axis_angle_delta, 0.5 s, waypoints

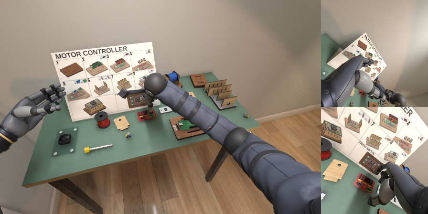R 607 -73 71, 0 0 -100, 100 5 0, 42, tips 15 7 119, 15 86 119, 6 44 75, -10 40 66, -22 39 59. L 520 194 262, 22 -97 13, -97 -21 11, 96, tips 15 12 123, 21 -106 124, 4 -106 125, -13 -107 122, -28 -104 102. Base. Head -14 46. Camera 129 -19 559, 68 -16 -71, -23 -97 0

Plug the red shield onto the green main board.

right position: 0.9 1.5 -2.5; rotation: -0.04 -0.09 0.99 0.5; gripper: 4.3; thumb: 0.1 0.0 0.0; middle: 0.0 0.0 0.0; ring: 0.0 0.1 0.0; little: 0.0 0.0 0.0
left position: 0.0 0.0 0.0
base: 0.0 0.0 0.0
